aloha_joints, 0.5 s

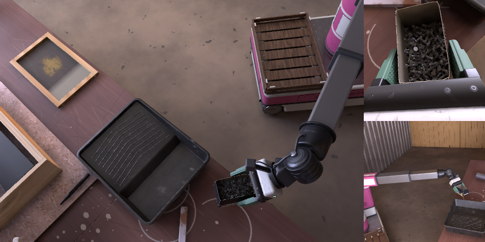R joints -57 94 313 237 -46 -61 -119, 677 935 82, 81 10 -57, 13 -99 0, 72. Camera 751 1163 953, 8 -46 -88, -99 4 -11
[-0.999, 1.644, 0.313, 0.237, -0.799, -1.064, -2.079, 0.77]

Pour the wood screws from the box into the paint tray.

[-1.000, 1.665, 0.313, 0.238, -0.801, -1.072, -2.088, 0.70]
